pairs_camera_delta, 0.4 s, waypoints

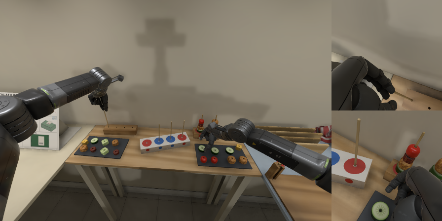R 194 169 643, -34 80 49, -4 -54 84, 37, tips 15 11 124, 15 83 125, 6 43 75, -10 40 67, -21 39 59. L -343 -15 703, 0 85 53, 73 36 -58, 8, tips 14 -29 124, 21 -54 125, 6 -50 125, -10 -40 61, -21 -40 55. Base. Camera 546, 0 -84 -54

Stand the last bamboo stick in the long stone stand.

R: position x=+0 y=+0 z=+0 grip=-1 thumb thumb_x=+0 thumb_y=+0 thumb_z=+0 index index_x=+0 index_y=+0 index_z=+0 middle middle_x=+0 middle_y=+0 middle_z=+0 ring ring_x=+0 ring_y=+0 ring_z=+0 little little_x=+0 little_y=+0 little_z=+1 | L: position x=-20 y=-3 z=+6 rotation rx=+0.3 ry=-0.1 rz=+0.2 grip=-1 index index_x=+0 index_y=+0 index_z=-1 middle middle_x=+0 middle_y=+0 middle_z=+0 ring ring_x=+0 ring_y=+0 ring_z=+1 little little_x=+0 little_y=+0 little_z=+1 | base forward=+0 left=+0 turn_left=+0.0
